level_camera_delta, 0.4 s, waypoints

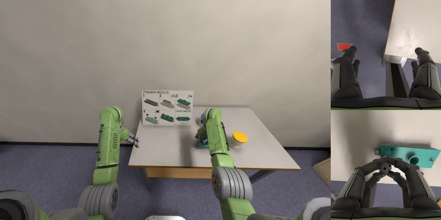R 248 665 415, 0 100 0, 100 0 8, 0, tips 19 -4 145, 18 7 145, -18 8 146, -18 -6 146. L -244 603 355, 0 100 0, 99 0 14, 126, tips 18 74 147, 18 -74 147, -18 -74 147, -18 74 147. Base. Camera 742, 0 67 74, 100 0 0

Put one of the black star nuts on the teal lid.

R499506518500500500500t500504498i500493497m500490496r500511495 L500500501500500500500
